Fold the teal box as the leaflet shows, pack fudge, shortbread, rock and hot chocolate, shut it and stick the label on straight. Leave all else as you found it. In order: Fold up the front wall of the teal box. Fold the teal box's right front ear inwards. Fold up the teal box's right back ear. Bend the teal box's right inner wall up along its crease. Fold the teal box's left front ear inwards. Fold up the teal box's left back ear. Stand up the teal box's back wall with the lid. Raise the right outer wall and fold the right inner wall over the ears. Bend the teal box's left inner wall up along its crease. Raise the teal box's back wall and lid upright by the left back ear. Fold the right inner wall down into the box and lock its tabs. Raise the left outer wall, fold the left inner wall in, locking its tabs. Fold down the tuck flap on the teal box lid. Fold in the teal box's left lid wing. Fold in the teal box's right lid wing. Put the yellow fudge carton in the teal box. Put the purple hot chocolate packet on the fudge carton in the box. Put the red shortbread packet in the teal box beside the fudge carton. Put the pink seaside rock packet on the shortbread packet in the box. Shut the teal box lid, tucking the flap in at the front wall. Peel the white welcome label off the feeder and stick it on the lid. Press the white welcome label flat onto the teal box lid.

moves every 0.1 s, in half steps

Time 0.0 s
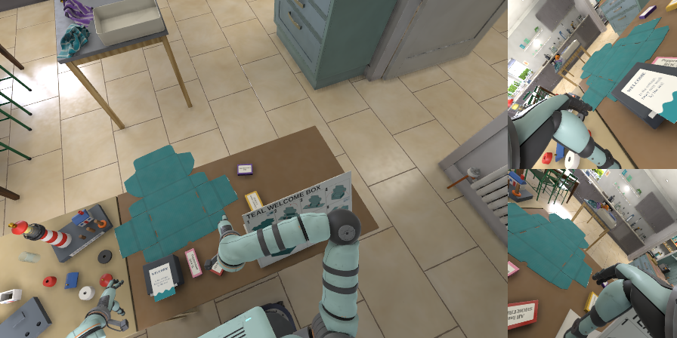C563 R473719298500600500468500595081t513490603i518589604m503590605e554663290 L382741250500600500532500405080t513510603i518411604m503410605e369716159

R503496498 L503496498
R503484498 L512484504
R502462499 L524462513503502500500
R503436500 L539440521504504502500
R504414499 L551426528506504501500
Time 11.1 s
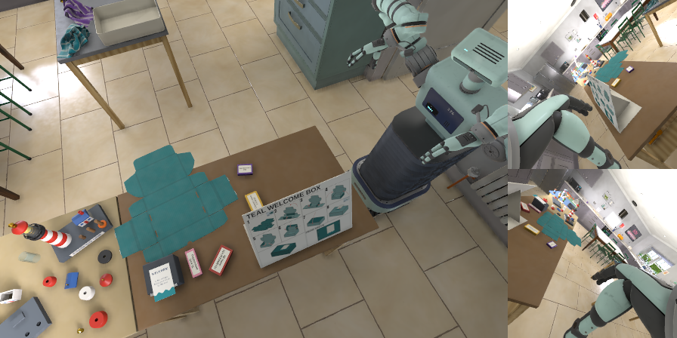C563 R602683456486599500401486502081t513490603i518589604m503590605e631662529 L641683353487599496594514532080t513510603i518411604m503410605e733658328

B501456537
B501450541
B502445545
B503441549
B503437553
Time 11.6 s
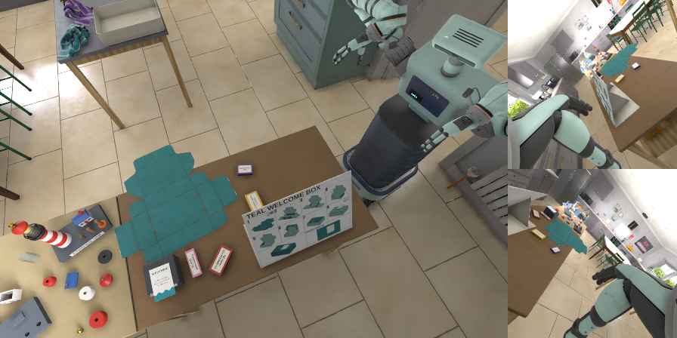C563 R587683462486599498402486484081t513490603i518589604m503590605e605662537 L644683368488599494586514549080t513510603i518411604m503410605e739658355

B503434555
B504432556
B504430557
B504429559
B504430558
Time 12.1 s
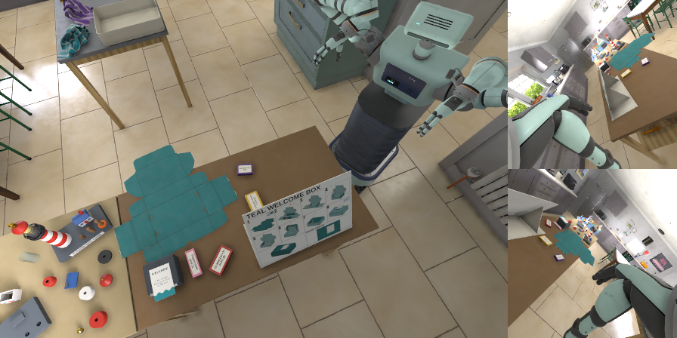C563 R567684464487599494408486463081t513490603i518589604m503590605e569662542 L644683385490599491573514566080t513510603i518411604m503410605e739658393

B503432556
B503434555
B503436553
B503440550
B503445546
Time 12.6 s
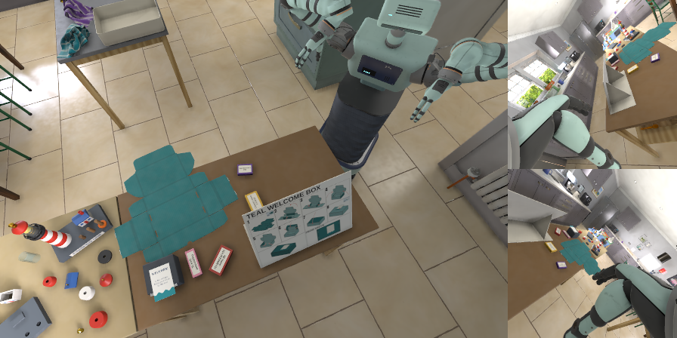C563 R549684462488599492417486445081t513490603i518589604m503590605e534662538 L640683401492599489559514580080t513510603i518411604m503410605e732658429

B502450541
B501455536
B501462531
B501469526
B501477520
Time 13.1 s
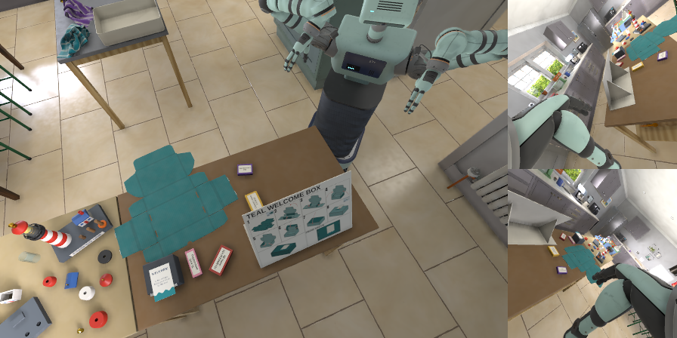C563 R538684460490599490425486436081t513490603i518589604m503590605e513661533 L636683409493599488548514586080t513510603i518411604m503410605e723658450

B500484513
B500492507
B500496503
B501495502
B502491504
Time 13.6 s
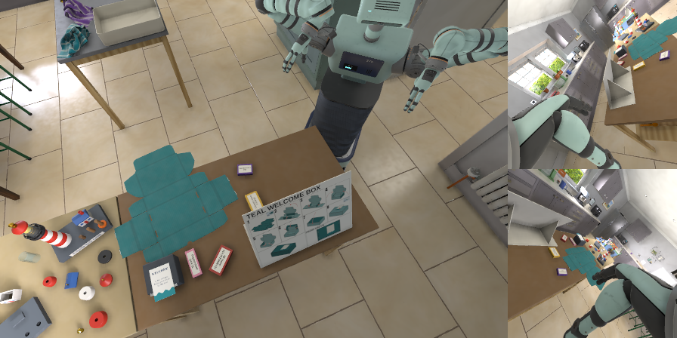C563 R537683458489599490426486434081t513490603i518589604m503590605e508662531 L636683410493599488546514588080t513510603i518411604m503410605e721658455

B503486506
B504480508
B504474510
B505470513
B507465515
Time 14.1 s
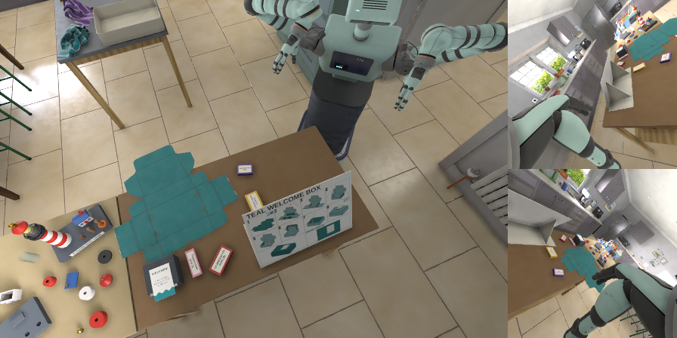C563 R527684458490599490428486432081t513490603i518589604m503590605e496662529 L628683413494599488543514589080t513510603i518411604m503410605e711658460

B508461516
B508457518
B509452520
B510448522
B511445523
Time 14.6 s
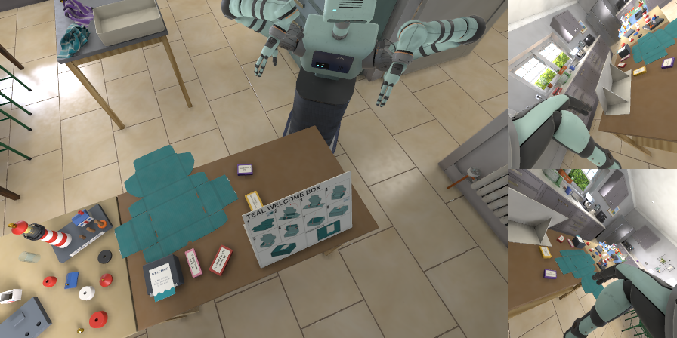C563 R506683455491599489434486426081t513490603i518589604m503590605e472662524 L610683418495599487536514592080t513510603i518411604m503410605e692658471

B512442524
B512439526
B513437527
B513435527
B514432528
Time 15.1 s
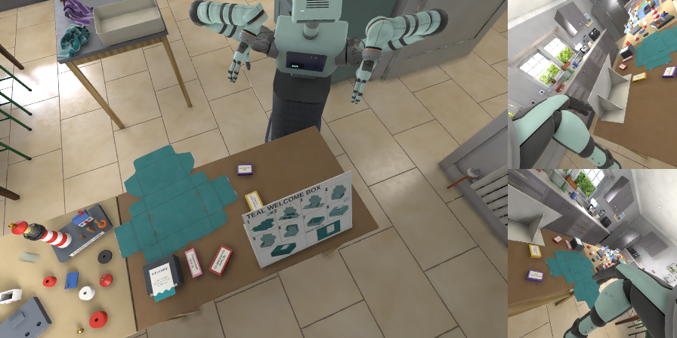C563 R480683448492599488442486420081t513490603i518589604m503590605e440662514 L587683423496599487526514595080t513510603i518411604m503410605e664658483

B514430529
B514429530
B515429530
B515429530
B515428530
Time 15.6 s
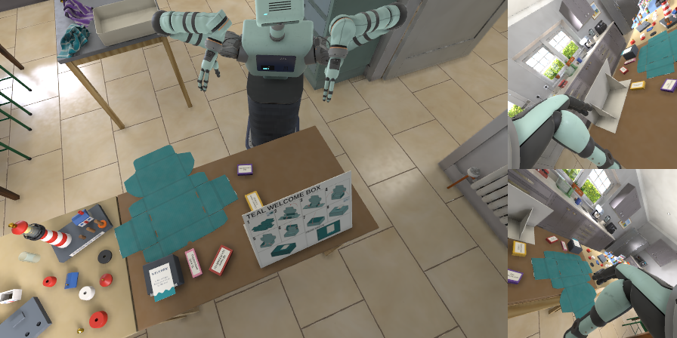C563 R451684438493599487452486414081t513490603i518589604m503590605e404662499 L561683425498599486515514598080t513510603i518411604m503410605e630658493

B515428530
B514430530
B514430530
B514432529
B514434528
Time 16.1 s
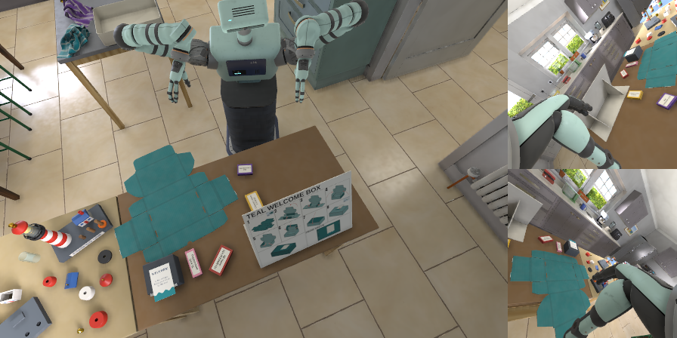C563 R427684426495599487461486409081t513490603i518589604m503590605e371662480 L537683424499599486505514599080t513510603i518411604m503410605e596658500

B513435527
B512438526
B512441525
B511443524
B510447522
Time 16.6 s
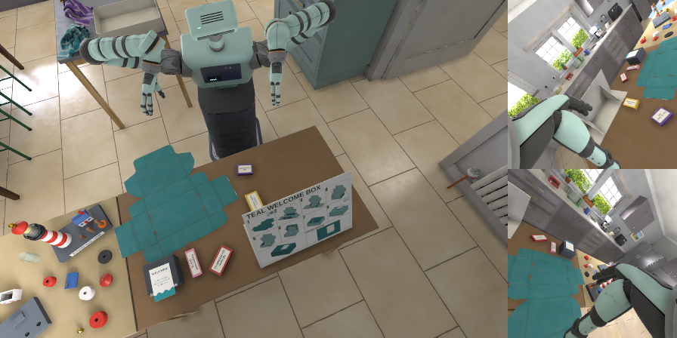C563 R403684411496599486471486405081t513490603i518589604m503590605e344662460 L513683421501599486494514599080t513510603i518411604m503410605e565658503

B510451520
B509455519
B508459518
B507463515
B506467513
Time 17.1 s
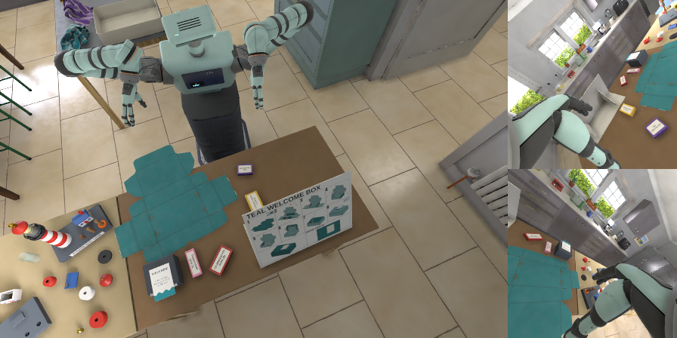C563 R389684400497599486477486404081t513490603i518589604m503590605e325662444 L497683417502599486488514598080t513510603i518411604m503410605e544658503

B505473512
B504478510
B503482507
B502487505
B502493503
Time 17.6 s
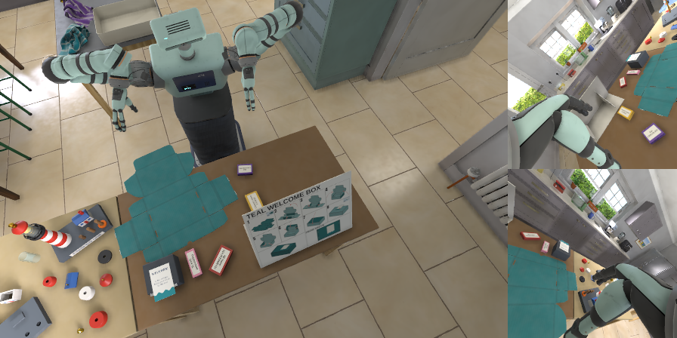C563 R382684395498599486480486403081t513490603i518589604m503590605e317662436 L491683416502599487485514598080t513510603i518411604m503410605e533658502

hold
hold
hold
hold
hold
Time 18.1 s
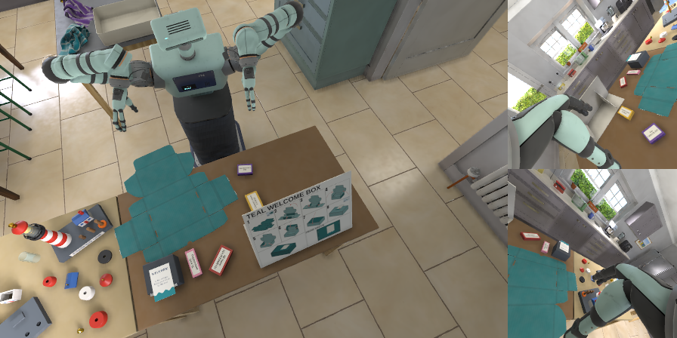C563 R383683395497599486480486403081t513490603i518589604m503590605e317662436 L491683416502599486485514598080t513510603i518411604m503410605e533658502

hold
hold
hold
hold
hold
R502502503502500496500
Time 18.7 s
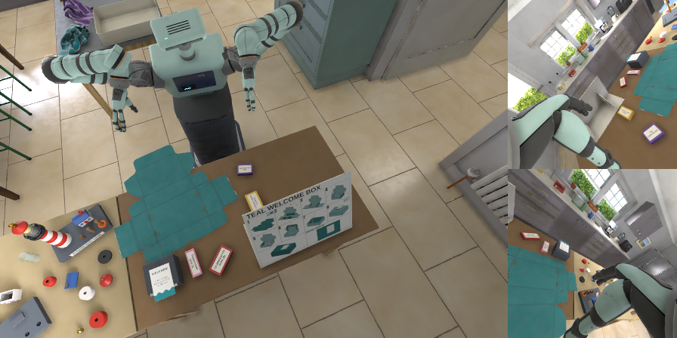C563 R383684395497599486480486403081t513490603i518589604m503590605e317662436 L491683415502599486485514598080t513510603i518411604m503410605e533658502

R509508506507500493500
R516514508511502488500
R522520511515502482500e503504493
R529524516520504476500e501504494
R533526523526506472500e500508490
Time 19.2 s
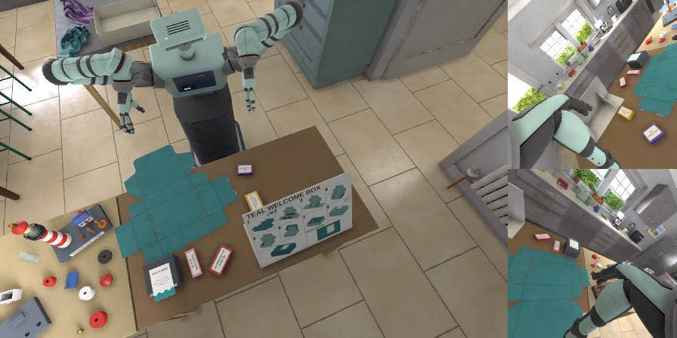C563 R388688396509600495478497402081t513490603i518589604m503590605e317663434 L491683415502599486485514598080t513510603i518411604m503410605e533658502

R538528527532508465500e501512487
R546530531538512461500e503516483
R552528539546518458500e501516484
R557520546555524454500e501516484
R560510551563532451500e500520483
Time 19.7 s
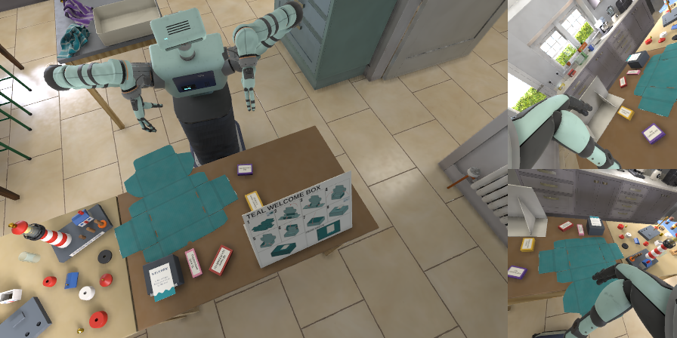C563 R401696406544586526473540413081t513490603i518589604m503590605e317666430 L491683415502599486485514598080t513510603i518411604m503410605e533658502

R562498554572538449500e500522483
R564486553583544451500e498522484
R564470546595552455500
R560456533608558458500
R553446516618562463500
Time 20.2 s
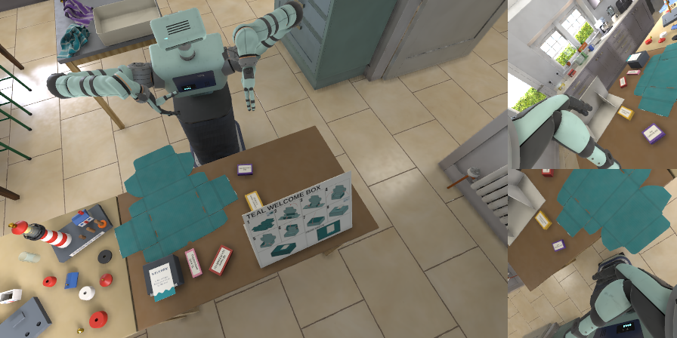C563 R421691419588526541480596481081t513490603i518589604m503590605e317672426 L491683415502599486485514598080t513510603i518411604m503410605e533658502

R545438498630564469500
R536436475640564477500
R525440453649562483500
R517452434657558487500e492538486
R510468417663554488500e494540485
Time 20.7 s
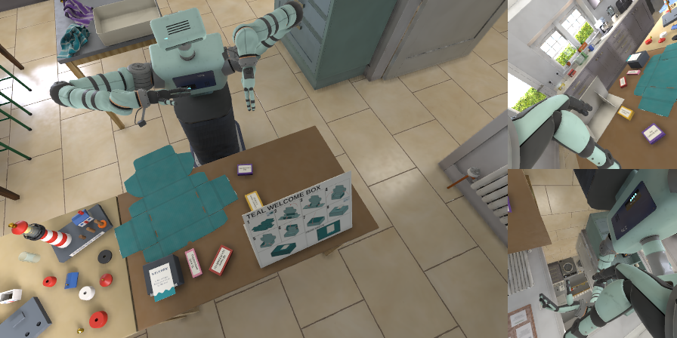C563 R432674411597487479524541588081t513490603i518589604m503590605e316680423 L491683415502599486485514598080t513510603i518411604m503410605e533658502

R506484408659554486500e498534487
R504502412638556488500e499528488
R503516427611554495500
R498530445592552499500
R490542458583552503500
